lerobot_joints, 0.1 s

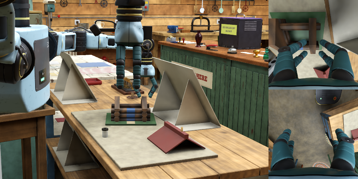R joints -8 132 30 115 -45 86 128, 376 -256 349, 0 0 -100, 0 100 0, 112, tips 19 -66 131, 19 66 131, -19 66 131, -19 -66 131. L joints 83 80 -86 74 -90 87 -6, 441 564 134, -1 -1 -100, 100 1 -1, 33, tips 19 24 130, 19 -24 131, -19 -24 131, -19 24 131. Torso joints 672. Base. Camera 384 -1210 516, 1 98 -20, 100 0 1
{"right_j1.pos": -8.1, "right_j2.pos": 132.2, "right_j3.pos": 29.5, "right_j4.pos": 115.1, "right_j5.pos": -45.1, "right_j6.pos": 86.2, "right_j7.pos": 128.0, "right_grip.pos": 100, "right_thumb_x.pos": 18.6, "right_thumb_y.pos": -65.9, "right_thumb_z.pos": 131.2, "right_index_x.pos": 18.6, "right_index_y.pos": 65.7, "right_index_z.pos": 131.2, "right_middle_x.pos": -18.6, "right_middle_y.pos": 65.7, "right_middle_z.pos": 131.2, "right_ring_x.pos": -18.6, "right_ring_y.pos": -65.7, "right_ring_z.pos": 131.2, "left_j1.pos": 82.9, "left_j2.pos": 80.4, "left_j3.pos": -86.1, "left_j4.pos": 73.7, "left_j5.pos": -89.9, "left_j6.pos": 87.3, "left_j7.pos": -6.1, "left_grip.pos": 29, "left_thumb_x.pos": 18.5, "left_thumb_y.pos": 24.3, "left_thumb_z.pos": 130.3, "left_index_x.pos": 18.6, "left_index_y.pos": -24.4, "left_index_z.pos": 130.6, "left_middle_x.pos": -18.6, "left_middle_y.pos": -24.5, "left_middle_z.pos": 130.8, "left_ring_x.pos": -18.6, "left_ring_y.pos": 24.0, "left_ring_z.pos": 130.8, "t1.pos": 672.1, "forward.pos": 0.0, "left.pos": 0.0, "turn_left.pos": 0.0}

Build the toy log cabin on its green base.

{"right_j1.pos": -8.1, "right_j2.pos": 132.3, "right_j3.pos": 29.5, "right_j4.pos": 115.0, "right_j5.pos": -45.1, "right_j6.pos": 86.2, "right_j7.pos": 127.9, "right_grip.pos": 100, "right_thumb_x.pos": 18.6, "right_thumb_y.pos": -65.8, "right_thumb_z.pos": 131.2, "right_index_x.pos": 18.6, "right_index_y.pos": 65.7, "right_index_z.pos": 131.2, "right_middle_x.pos": -18.6, "right_middle_y.pos": 65.7, "right_middle_z.pos": 131.2, "right_ring_x.pos": -18.6, "right_ring_y.pos": -65.7, "right_ring_z.pos": 131.2, "left_j1.pos": 85.4, "left_j2.pos": 78.4, "left_j3.pos": -83.9, "left_j4.pos": 80.0, "left_j5.pos": -90.6, "left_j6.pos": 91.9, "left_j7.pos": 5.3, "left_grip.pos": 30, "left_thumb_x.pos": 18.5, "left_thumb_y.pos": 24.3, "left_thumb_z.pos": 131.3, "left_index_x.pos": 18.6, "left_index_y.pos": -25.4, "left_index_z.pos": 130.5, "left_middle_x.pos": -18.6, "left_middle_y.pos": -25.6, "left_middle_z.pos": 131.0, "left_ring_x.pos": -18.6, "left_ring_y.pos": 24.0, "left_ring_z.pos": 130.7, "t1.pos": 672.1, "forward.pos": 0.0, "left.pos": -0.2, "turn_left.pos": 0.0}
